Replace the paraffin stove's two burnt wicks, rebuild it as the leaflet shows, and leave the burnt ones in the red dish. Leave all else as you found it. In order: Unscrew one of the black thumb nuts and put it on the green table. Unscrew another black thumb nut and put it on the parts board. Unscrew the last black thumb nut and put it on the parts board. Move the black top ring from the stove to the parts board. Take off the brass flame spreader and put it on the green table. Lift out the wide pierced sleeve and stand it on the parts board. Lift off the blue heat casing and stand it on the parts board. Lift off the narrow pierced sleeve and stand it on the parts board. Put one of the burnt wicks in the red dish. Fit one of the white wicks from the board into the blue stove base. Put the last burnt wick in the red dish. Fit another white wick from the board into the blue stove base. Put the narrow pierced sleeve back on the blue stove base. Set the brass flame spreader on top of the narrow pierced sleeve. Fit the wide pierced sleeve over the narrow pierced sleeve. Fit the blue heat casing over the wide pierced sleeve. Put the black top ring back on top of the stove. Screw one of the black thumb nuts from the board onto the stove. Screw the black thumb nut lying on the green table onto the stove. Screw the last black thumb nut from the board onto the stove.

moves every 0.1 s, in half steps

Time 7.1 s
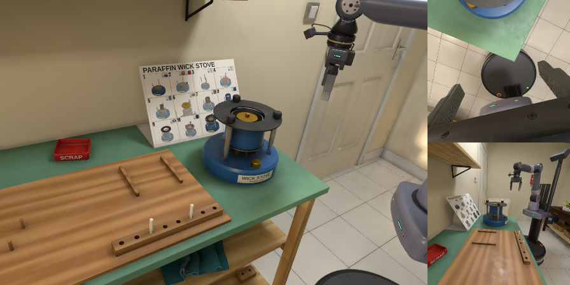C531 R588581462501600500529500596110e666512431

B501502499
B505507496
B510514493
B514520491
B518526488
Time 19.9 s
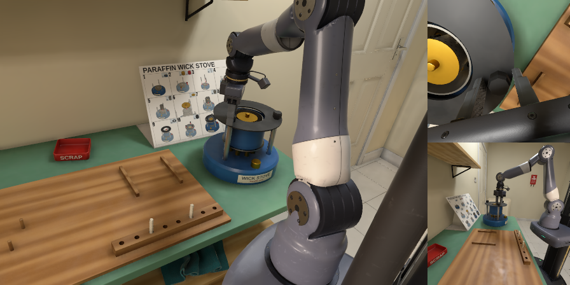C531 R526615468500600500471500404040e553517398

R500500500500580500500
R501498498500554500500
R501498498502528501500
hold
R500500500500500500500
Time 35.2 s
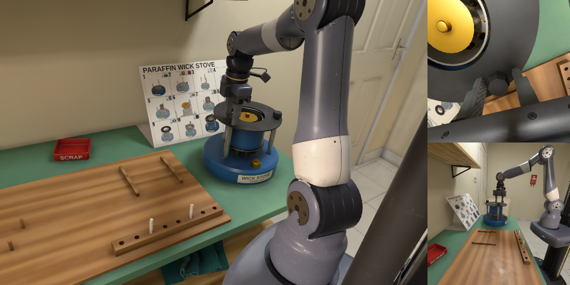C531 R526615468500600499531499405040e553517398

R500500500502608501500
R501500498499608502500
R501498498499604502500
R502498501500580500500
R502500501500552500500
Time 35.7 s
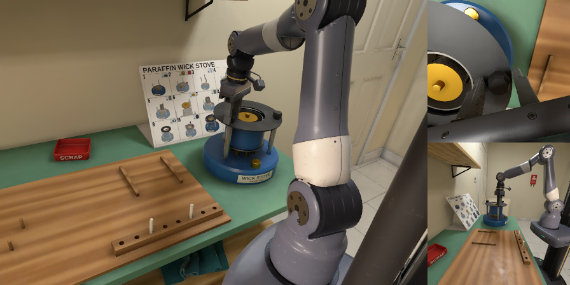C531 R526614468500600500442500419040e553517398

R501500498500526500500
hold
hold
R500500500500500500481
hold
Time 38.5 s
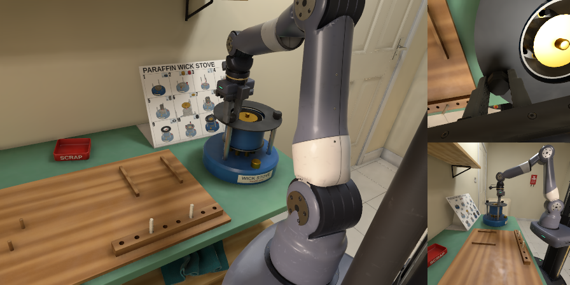C531 R526614468500600500571500570029e553517398

R503498499502396501500
R503498499502396501500
R503496499500396500500
R503496499501396498500
R503496499501396498500
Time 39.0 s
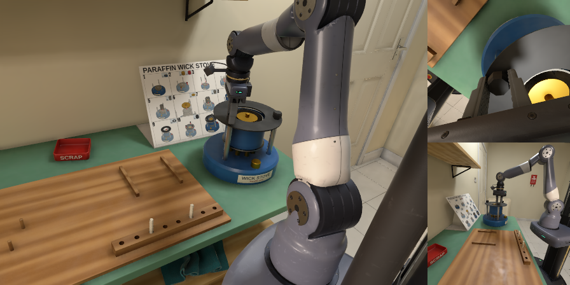C531 R526614468500600500481500598029e553517398

R503496499500396500500
R503498499500402500500
R503500499502434501500
R503498499502466501500
R503496499501486498500
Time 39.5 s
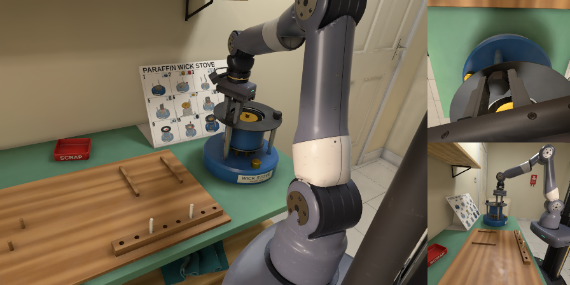C531 R526614468499600500420499561029e553517397

R503494499
R501496498500500500500
hold
hold
R503480499
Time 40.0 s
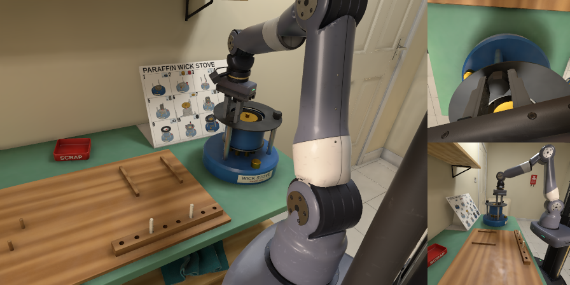C531 R526613468500600500419500559029e553517397

R508462498500504500500
R535462497500514500500
R561474495500526500500
R567486494500540500500
R558490495500552500500
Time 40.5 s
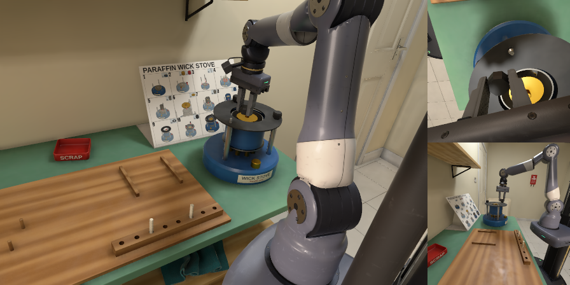C531 R536606467500600501432499574029e558514392

R558494495498558499500
R564496494498558499500
R572498492500558500500
R577500493500558500500
R581502494500560500500
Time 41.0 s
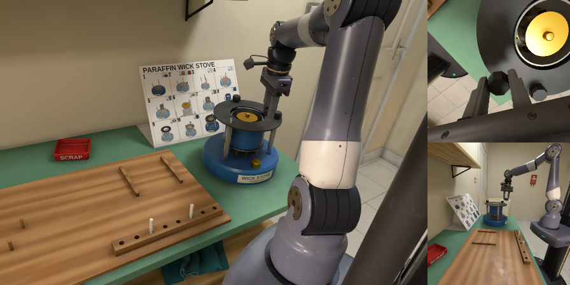C531 R555605466499600500482500598029e563513388

R578506494499558497500
R574514494499558497500
R568526495500558500500
R563538496500558500500
R555548496498558499500
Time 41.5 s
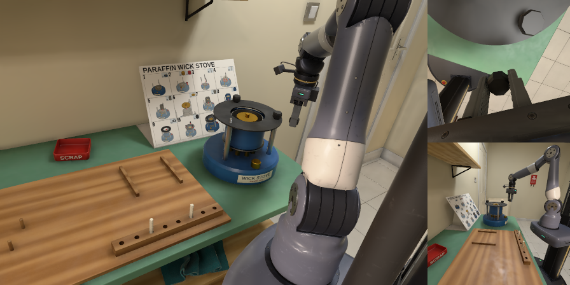C531 R575611464500600500538500592029e567514390

R548560496500558500500
R543570497501558498500
R537582495501556498500
R530592498500554500500
R523598498500552500500
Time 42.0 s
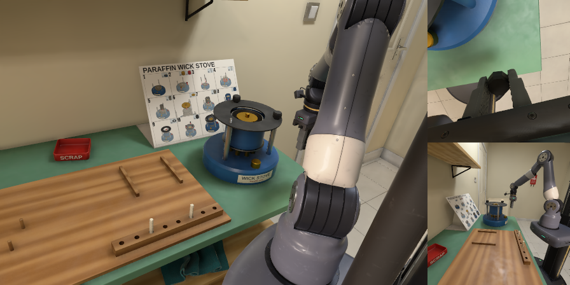C531 R586632464500600500581500559029e573518401

R516600498500550500500
R507600500500546500500
R503594499500540500500
R501578498501532498500
R501560498501524498500
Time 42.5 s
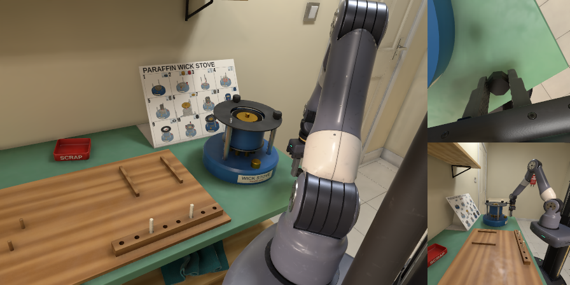C531 R588659463500600499598500522029e578529419

R500540500500512500500
R500526500
R498514499
R498506499502500501511
hold
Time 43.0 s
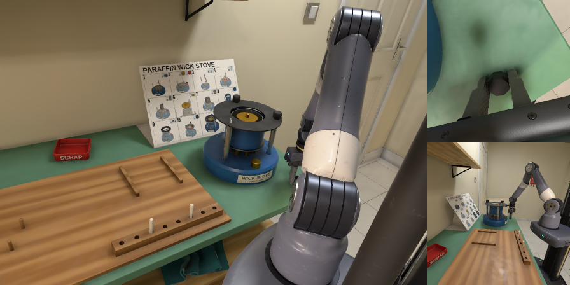C531 R588665463500600500599500517030e579532424

R500506500500500500500
hold
hold
hold
R500480500
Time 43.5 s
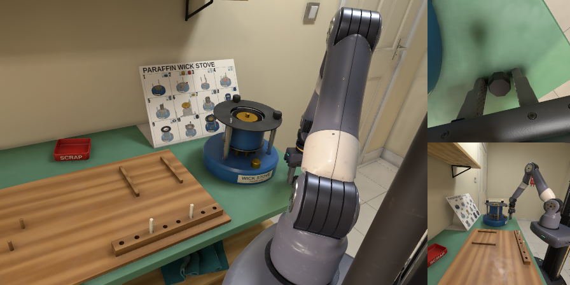C531 R588665463500600500599500517040e579532424

R501458498
R501434498500504500500
R500418500500510500500
R498404499500516500500
R498396499500518500500
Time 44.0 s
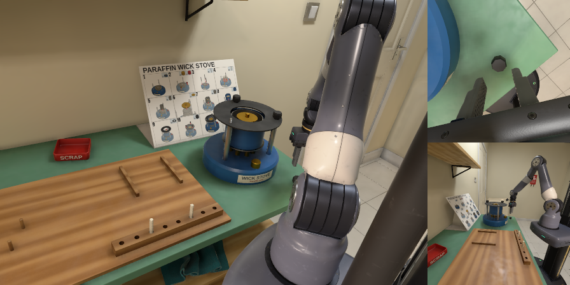C531 R588644463500600500600500508040e576523411

R494394501500520500500
R489396505500522500500
R480398516500524500500
R470402523499526502500
R459414533499528502500
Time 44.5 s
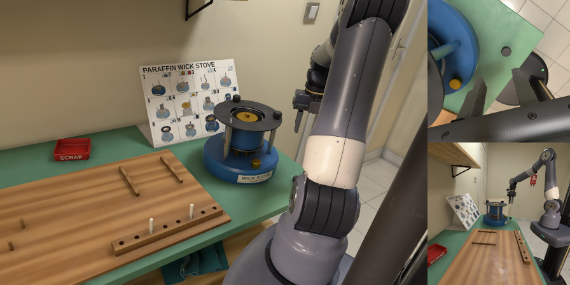C531 R583616468500600500599500485040e571515395

R451432537499530502500
R444448545498534499500
R439460549500536500500
R429472556499536502500
R424482560499536502500
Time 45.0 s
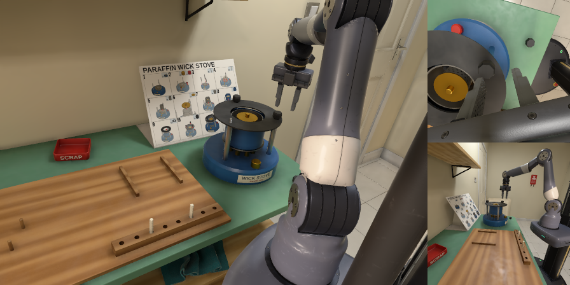C531 R566604482500600499588499453040e566517400

R421490565500536500500
R419496564502534501500
R418500566502532501500
R419500564502532501500
R419500564502532501500
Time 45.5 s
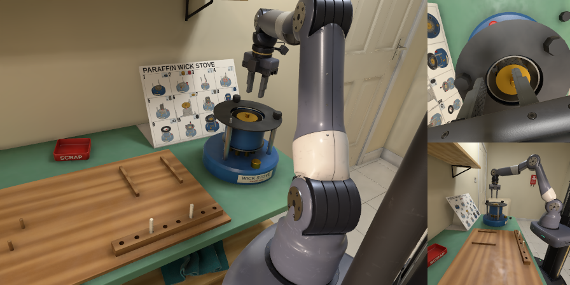C531 R543603500500600500569499427040e558526416

R427500560500530500500
R444500545499522502500
R464500529501514503500
R483498515502508501500
hold
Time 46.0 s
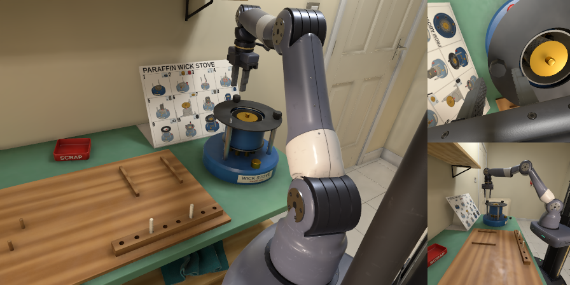C531 R532603509500600499556499417040e551536428

R499498497
hold
hold
hold
R503504499500494500500
R503512499500488500500
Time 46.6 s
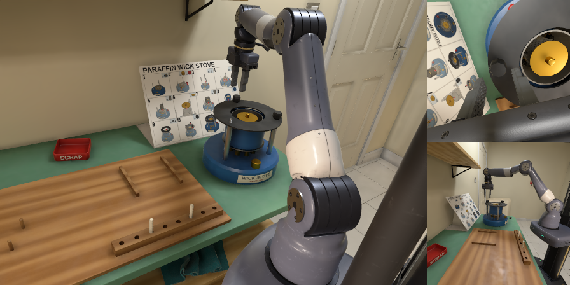C531 R532604509500600500558500419040e551536427

R503522499500484500500
R503526499502480501500
R503530499502484501500
R501532498500490500500
R501532498
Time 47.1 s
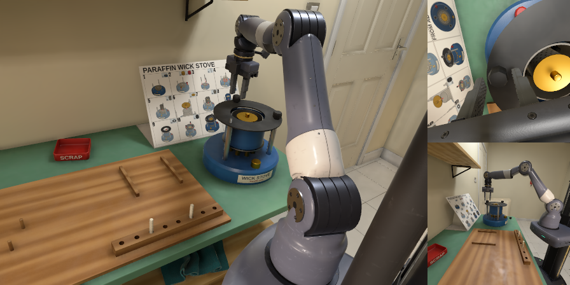C531 R532611509500600500569500428040e551537428

R501528498
R501516498
hold
hold
R501498498500500500481
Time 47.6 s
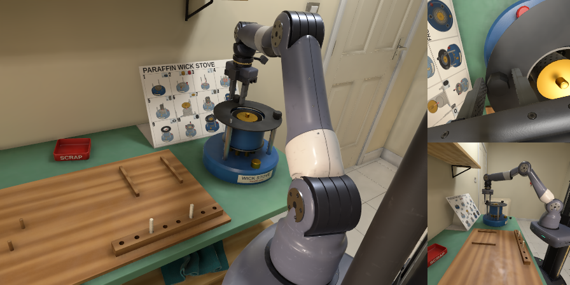C531 R532616510500600500569500428040e551537429

hold
hold
hold
hold
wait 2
R501498498500454500500
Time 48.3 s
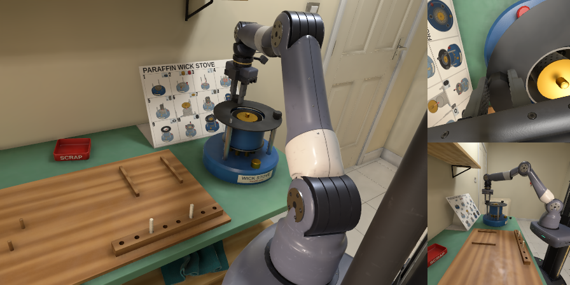C531 R532616510500600500569500428028e551537429

R501498498501408498500
R502498497503394499500
R502498497500394500500
R502498497500392500500
R502498497500394500500
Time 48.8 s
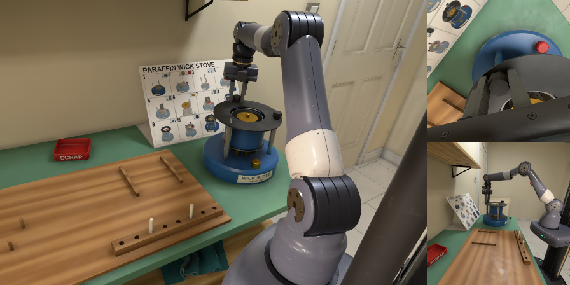C531 R532615510500600500599500515028e551537429

R502498497500394500500
R502498497500392500500
R504498498500394500500
R504498498500392500500
R504498498501392498500
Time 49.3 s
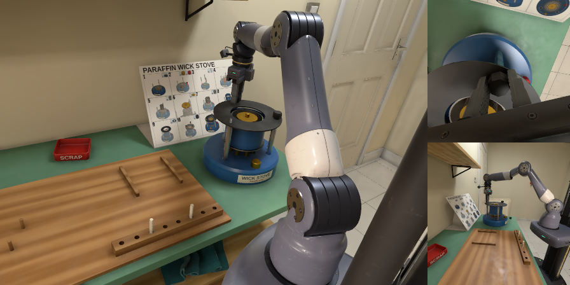C531 R532615510500600500539500592028e551537429

R504498498501392498500
R506498499501392498500
R506498499503394499500
R506498499502392501500
R504498501502392501500
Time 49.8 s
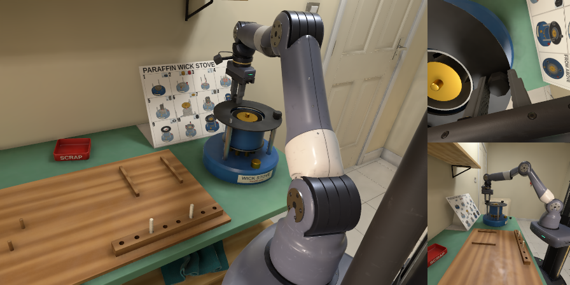C531 R532615509500600499441501581028e551537429

R504498501503392499500
R504498501503398499500
R504498501502420501500
R503498502502448501512
R503498502502476501500
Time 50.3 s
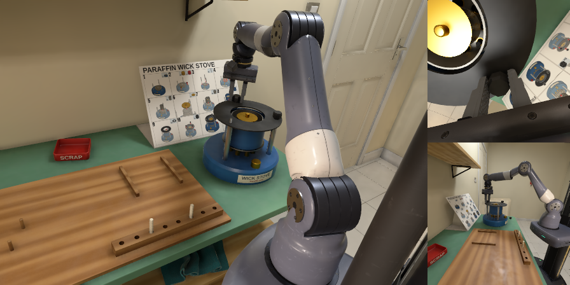C531 R532615509500600499401500513028e551537429

R503498502502492501500
hold
hold
hold
hold
R499500497500546500500
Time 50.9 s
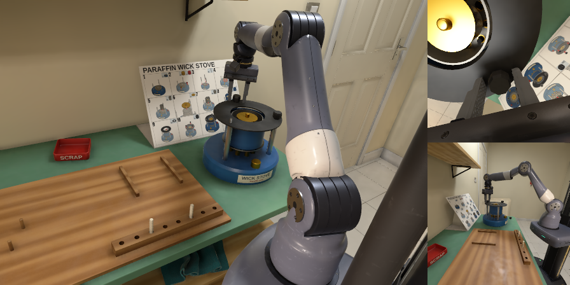C531 R533615510500600500401500514040e551537429

R499500497500592500500
R499498497500606500500
R501498498500608500500
R501498498500606500500
R501498498500606500500
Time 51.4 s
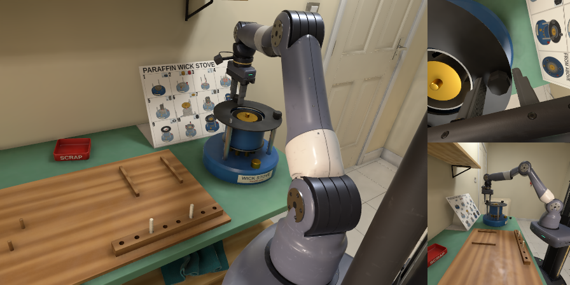C531 R532615509500600500460500592040e551537429

R501498498499606502500
R501498498499606502500
R501500498500608500500
R499500497500606500500
R499498497500606500500
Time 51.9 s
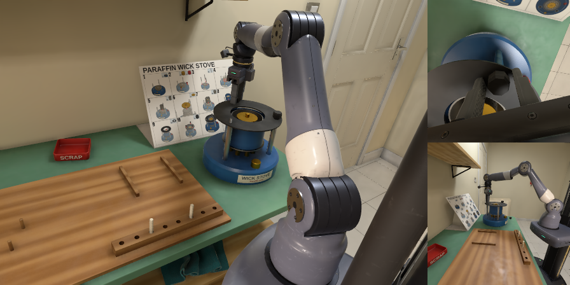C531 R532615509500600500557500582040e551537429

R501498498500606500500
R500498500500608500500
R501498498499608502500
R501498498499608502500
R501498498500606500500
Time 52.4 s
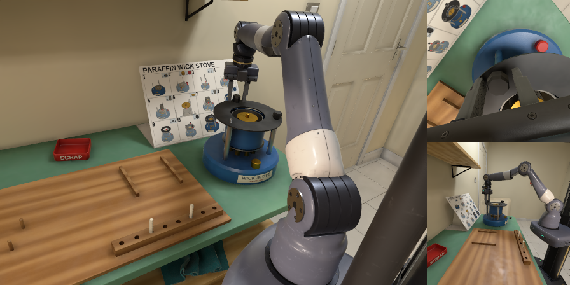C531 R532615510500600500600500493040e551537429

R501500498500608500500
R501500498500606500500
R501498498500606500500
R499498497500606500500
R501498498500606500500
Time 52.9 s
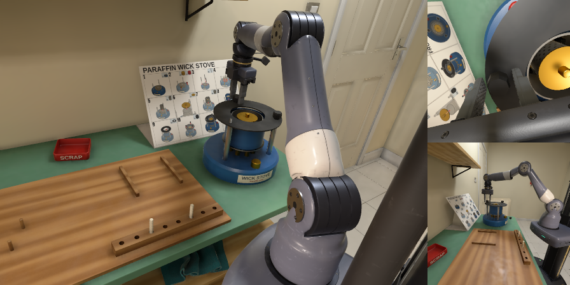C531 R532615509500600500546500411040e551537429

R501498498500606500500
R501498498502606501500
R501498498502606501500
R501498498500608500500
R501500498500602500500
